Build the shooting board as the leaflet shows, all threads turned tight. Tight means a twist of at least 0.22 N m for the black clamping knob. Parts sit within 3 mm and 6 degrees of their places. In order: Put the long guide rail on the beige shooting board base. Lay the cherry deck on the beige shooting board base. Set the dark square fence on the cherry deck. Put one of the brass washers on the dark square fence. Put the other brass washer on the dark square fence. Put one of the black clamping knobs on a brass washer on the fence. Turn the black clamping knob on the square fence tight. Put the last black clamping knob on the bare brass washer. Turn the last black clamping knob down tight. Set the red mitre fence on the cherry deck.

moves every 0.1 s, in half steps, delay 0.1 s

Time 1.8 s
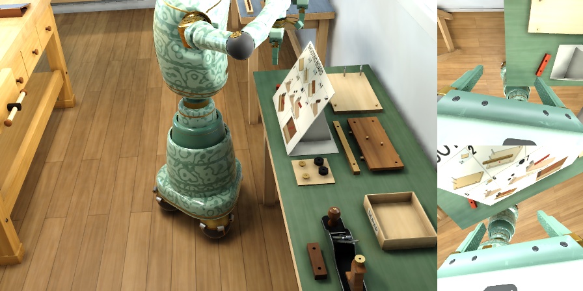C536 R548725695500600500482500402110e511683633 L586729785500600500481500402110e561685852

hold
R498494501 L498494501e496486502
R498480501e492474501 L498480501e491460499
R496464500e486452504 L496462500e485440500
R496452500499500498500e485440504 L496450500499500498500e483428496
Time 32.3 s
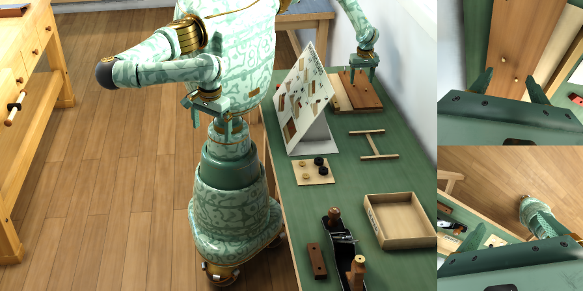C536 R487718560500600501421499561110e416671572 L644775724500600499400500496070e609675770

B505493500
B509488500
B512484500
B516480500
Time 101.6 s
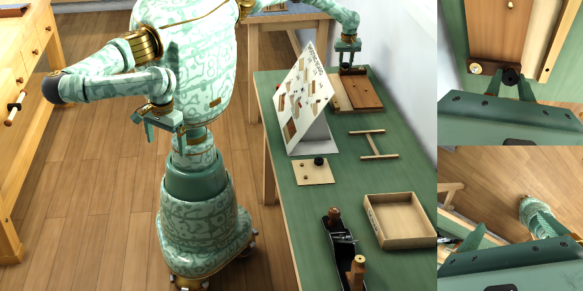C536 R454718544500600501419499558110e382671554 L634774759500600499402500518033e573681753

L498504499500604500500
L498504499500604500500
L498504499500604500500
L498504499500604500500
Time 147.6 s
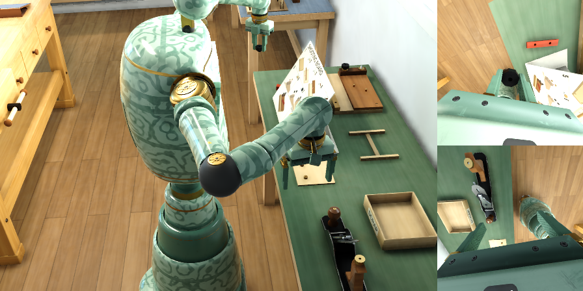C536 R547718501499600500402500480110e494671452 L540740742501600499584499445033e465671728

B515559440
B515559440
B515559441
B514557443
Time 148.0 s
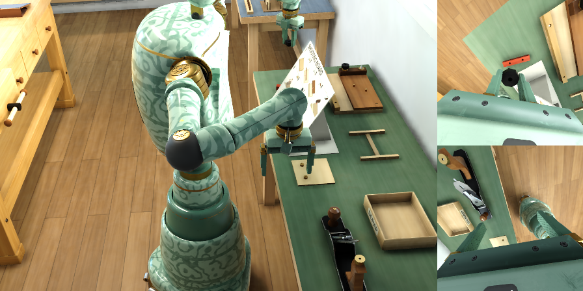C536 R534718514500600500400500501110e470671481 L577740752500600499571499429033e505671755

B514556444
B513554446
B512550449
B511546454
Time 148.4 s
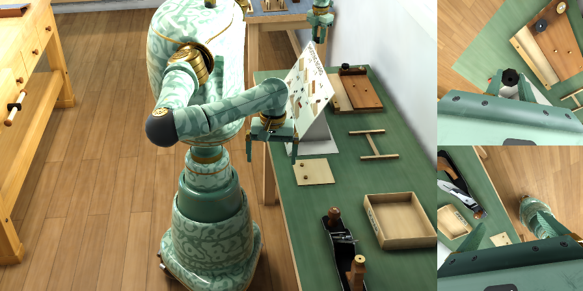C536 R526718527500600500402499518110e457671505 L608740755500600499558499418033e537671770

B510541459
B508536463
B507531469
B505525475
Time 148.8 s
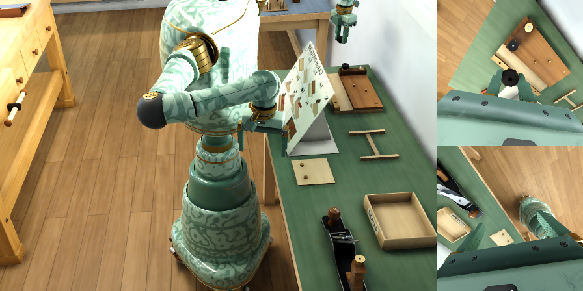C536 R522718535500600500404499528110e452671518 L627740753500600499549499413033e556671775

L499498498 B504518481
B503512488
L497496497502498499500
hold
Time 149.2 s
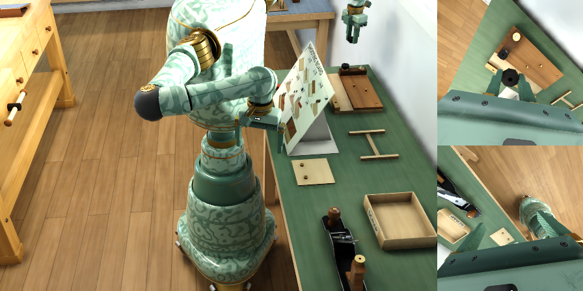C536 R521718540500600500405499533110e449671528 L637740752500600499545499411033e569671778

L497498500500500500500
hold
hold
L507512505
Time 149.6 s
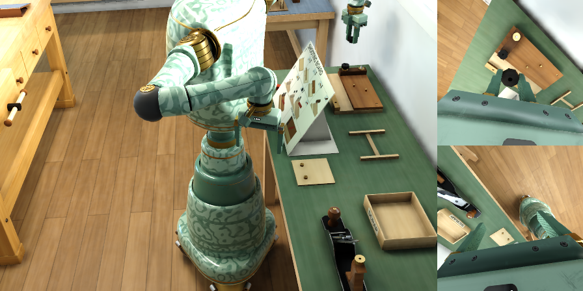C536 R521718539500600501405499532110e449671528 L636740752500600499545499411033e569671778

L514524507
L523542509
L533558514502502499500
L540572519
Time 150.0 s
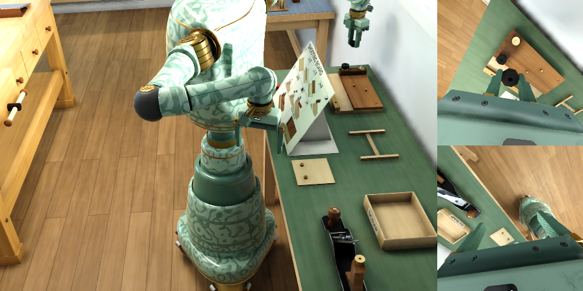C536 R521718539500600501405499532110e449671528 L640747754500600499545499411033e572673776

L544578521
L542574519500502497500
L538566517
L527548514
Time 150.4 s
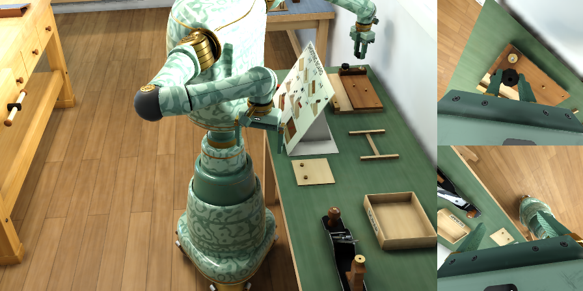C536 R521718539500600501405499532110e449671528 L649763758500600499544499410033e581681769

L515528508
L507512505
L504506502
hold
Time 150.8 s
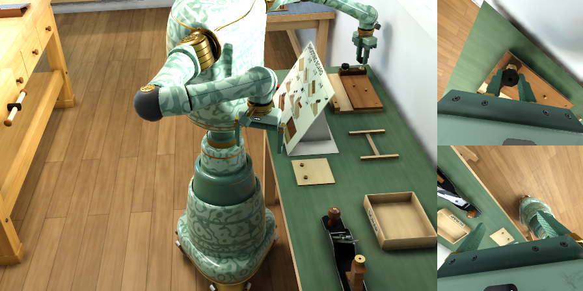C536 R521718539500600501405499532110e449671528 L652769759501600500544499410033e585685765

hold
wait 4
L499500498
L499502498498500501500
L499506498
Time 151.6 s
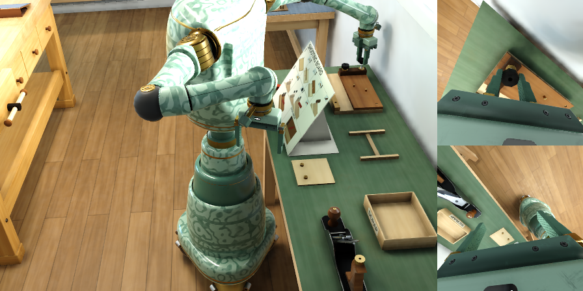C536 R521718539500600501405499532110e449671528 L653769759501600500544499410033e586686764

L500510500
L500512500
L500510500
L500510500
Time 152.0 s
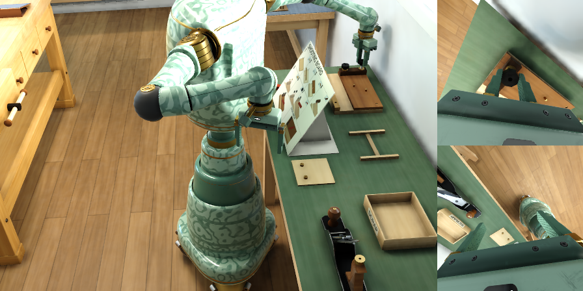C536 R521718539500600501405499532110e449671528 L653771759500600499544499410033e586687763

L500510500
L500510500
L498508501
hold
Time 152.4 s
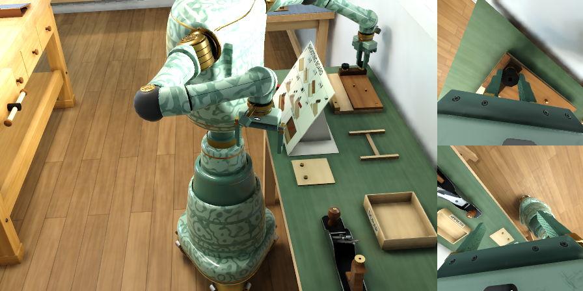C536 R521718539500600501405499532110e449671528 L653774759500600499544499410033e587688762

L498504501
hold
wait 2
L498506501501508502500
L498506501501546502500
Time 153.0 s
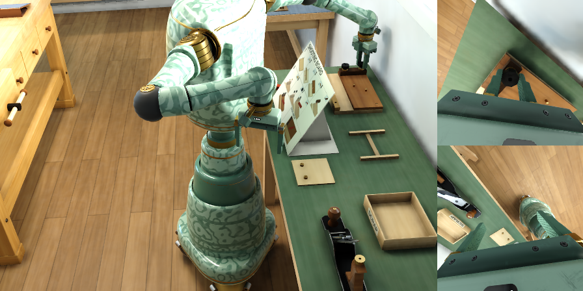C536 R521718539500600501405499532110e449671528 L653774759501600499544499410033e587688762

L498506501500586500500
L498506501500602500500
L498506501500606500500
L498506501500606500500
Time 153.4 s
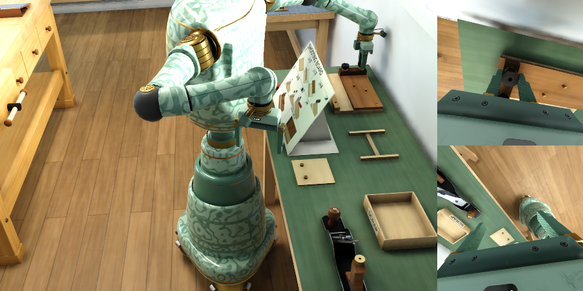C536 R521718539500600501405499532110e449671528 L653774759500600499493499400033e587689762

L498504501500608500500e502498499
L498504501500606500500
L498504501500606500500
L498504501500608500500
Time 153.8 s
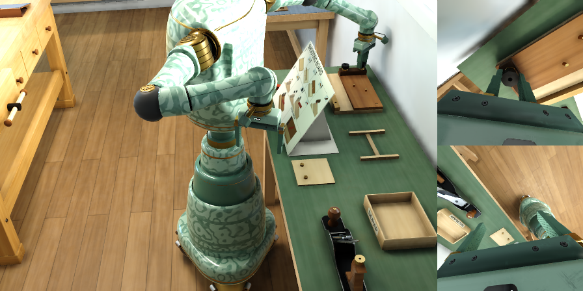C536 R521718539500600501405499532110e449671528 L653774759500600499423499436033e587689762

L498504501500608500500
L498504501500608500500
L498504501500598500500
L498504501500562500500
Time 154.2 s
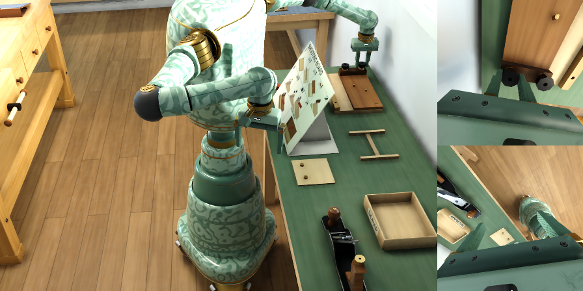C536 R521718539500600501405499532110e449671528 L653774759500600500402500520033e586690762

hold
hold
L498504501500502500500
hold
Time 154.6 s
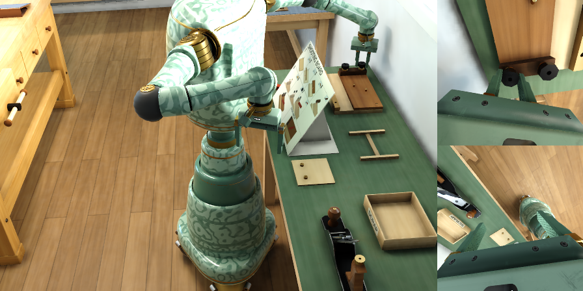C536 R521718539500600501405499532110e449671528 L653774759500600500407500537033e586690762

hold
L497506500500500500516
L497506500500494500500
L499504498499456498500
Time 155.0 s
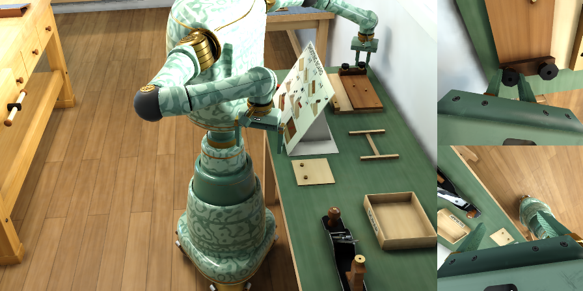C536 R521718539500600501405499532110e449671528 L653774759500600500407500537044e586690762

L500498500500418500500
L500498500500400500500
L502500499500398500500e503492497
L500500500500398500500
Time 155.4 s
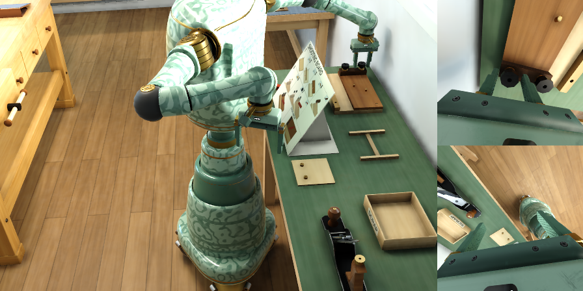C536 R521718539500600501405499532110e449671528 L653775759500600499403500476049e587690762

L500498500500398500500
L497498500500398500500
L498498501500396500500
L500500500500396500500
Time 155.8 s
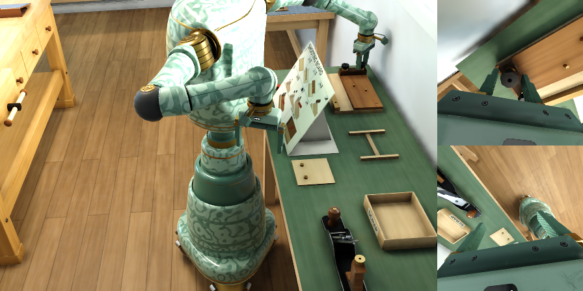C536 R521718539500600501405499532110e449671528 L652775759500600500447500415049e587689762

L500500500500396500500
L500498500500398500500
L500498500500398500500
L500500500500396500500e505492496
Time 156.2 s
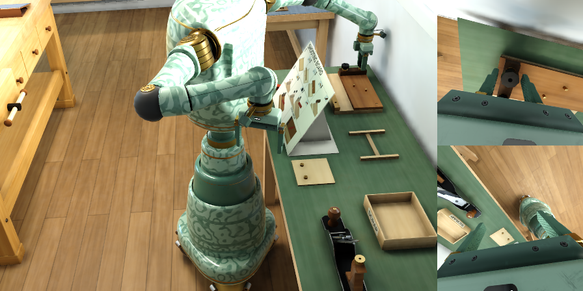C536 R521718539500600501405499532110e449671528 L653775759500600500513500401049e587689762

L499500498500398500500
L500498500500396500500
L498500501500396500500
L498500501500396500500
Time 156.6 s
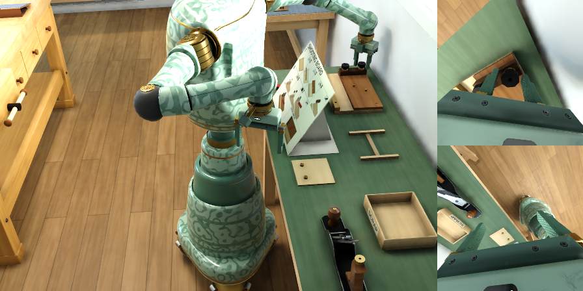C536 R521718539500600501405499532110e449670528 L653775759500600500585500448049e587688762

L499500498500398500500
L499500498500398500500
L500498500500404500500
L500498500500440500500
